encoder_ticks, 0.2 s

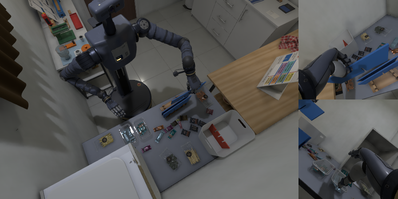R joints -44 33 -10 129 -100 -24 114, 371 -233 153, 79 4 -62, 61 12 78, 96, tips 15 -12 123, 21 106 124, 4 106 125, -13 107 122, -28 104 102. L joints 59 43 -43 103 50 -88 34, 599 222 319, -1 0 -100, -99 13 1, 1, tips 15 -38 124, 23 -54 125, 6 -55 125, -10 -43 56, -22 -42 51. Torso joints 740. Base. Camera 830 -277 1274, -34 23 -91, 62 79 -3
1542,2425,1935,3514,912,1772,3343,96,15,-12,123,21,106,124,4,106,125,-13,107,122,-28,104,102,2723,2532,1561,3220,2612,1044,2434,1,15,-38,124,23,-54,125,6,-55,125,-10,-43,56,-22,-42,51,740,0,0,2048

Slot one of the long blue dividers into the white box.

1542,2426,1936,3514,912,1772,3343,96,15,-12,123,21,106,124,4,106,125,-13,107,122,-28,104,102,2743,2529,1573,3104,2642,1102,2321,0,16,-53,119,23,-48,123,6,-49,121,-10,-43,56,-21,-41,52,740,0,0,2048
